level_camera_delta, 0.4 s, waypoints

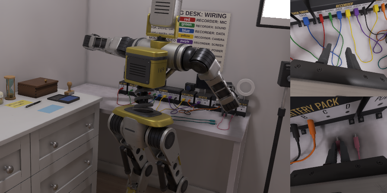R 539 590 1886, 15 91 40, 93 0 -36, 10. L 46 463 2003, 35 89 31, 67 0 -74, 40. Base. Camera 1346, 2 26 96, 100 -8 0

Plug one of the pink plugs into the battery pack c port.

R499476500500500500490 L500500500 B500500500
